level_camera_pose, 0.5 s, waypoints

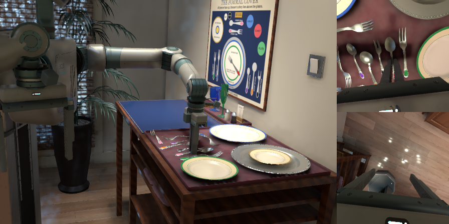R -275 311 722, 0 100 0, -83 0 -56, 128. L 121 511 1333, 0 100 0, 31 0 -95, 8. Base. Camera 532, 1 26 97, 100 -4 0
R431578431500600500417500444128 L530628583500600500531500405008 B500500500

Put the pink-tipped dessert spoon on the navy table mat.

L530615593499600500531500405000
